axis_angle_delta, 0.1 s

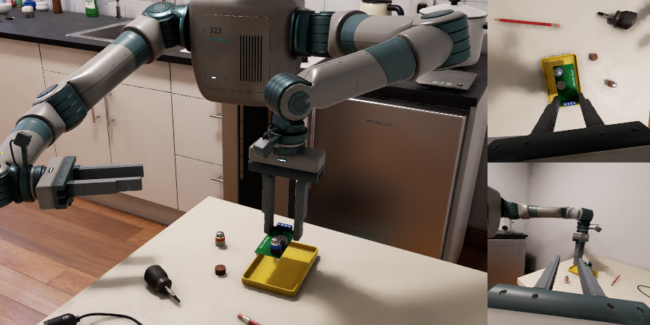R 696 -11 155, -41 91 1, 91 41 -1, 44. L 646 263 63, 1 -1 -100, -12 -99 1, 47. Camera 1489 454 589, -87 -28 -41, -30 95 0

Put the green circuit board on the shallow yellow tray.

right position: 0.0 0.0 0.0
left position: 0.3 1.4 -1.4; rotation: 0.72 -0.68 0.13 0.2; gripper: 3.7
